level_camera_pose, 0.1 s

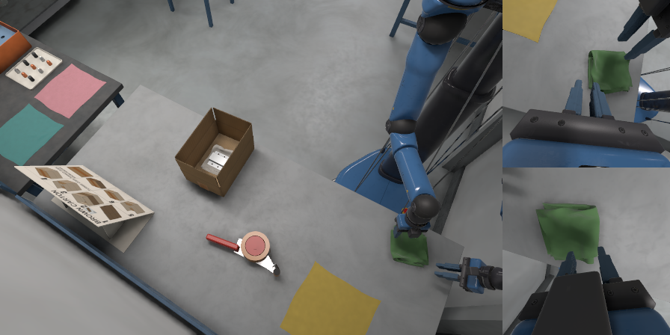R 499 1169 277, 6 99 -13, -100 6 4, 43. L 584 1142 144, -59 77 25, 39 0 92, 19. Base. Camera 1239, -4 90 43, 100 5 0
R625792319506599487400506504043 L646785286441577525539500592019 B500500500

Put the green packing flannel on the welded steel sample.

R623792318508599491401510514043
